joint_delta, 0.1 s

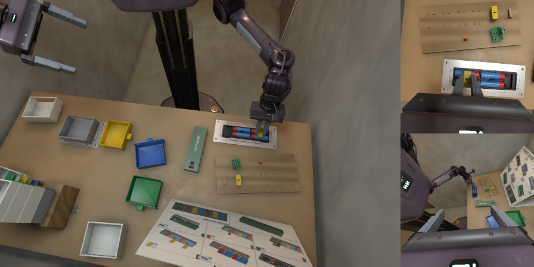R joints -38 73 60 141 -69 45 -109, 299 -173 449, 1 81 -59, 97 -14 -19, 110. L joints -20 -3 31 107 -51 -62 10, 369 324 53, 34 -7 -94, -20 -98 0, 15. Torso joints 874. Base. Camera 692 113 806, -40 -3 -92, 4 100 -5

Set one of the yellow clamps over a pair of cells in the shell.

L496506492493515508493493 B500500500
